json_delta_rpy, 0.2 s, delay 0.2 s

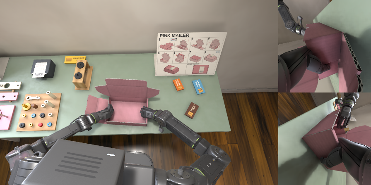R 425 -107 21, 42 -1 -91, 2 100 0, 6, tips 11 31 103, 17 49 103, 3 51 104, -10 51 102, -23 51 92. L 428 127 45, 82 -4 -57, 3 100 -3, 0, tips 13 -29 105, 17 -41 105, 7 -41 105, -11 -41 102, -23 -40 91. Base. Camera 133 -88 1042, 39 4 -92, 10 -100 0

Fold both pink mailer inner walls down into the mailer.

{"right": {"position": {"x": 0.3, "y": -0.4, "z": -0.2}, "grip": 0.00, "thumb": {"thumb_x": 0.4, "thumb_y": 1.3, "thumb_z": 0.1}}, "left": {"position": {"x": -5.9, "y": 8.9, "z": 26.7}, "rotation": {"roll": -0.9, "pitch": 3.8, "yaw": 0.6}, "grip": 0.14, "thumb": {"thumb_x": 0.0, "thumb_y": 4.4, "thumb_z": -0.2}, "index": {"index_x": 0.0, "index_y": -6.1, "index_z": -1.0}, "middle": {"middle_x": 0.4, "middle_y": -6.2, "middle_z": -0.3}, "ring": {"ring_x": 0.2, "ring_y": -5.3, "ring_z": 0.0}, "little": {"little_x": -1.0, "little_y": -6.6, "little_z": 0.0}}}
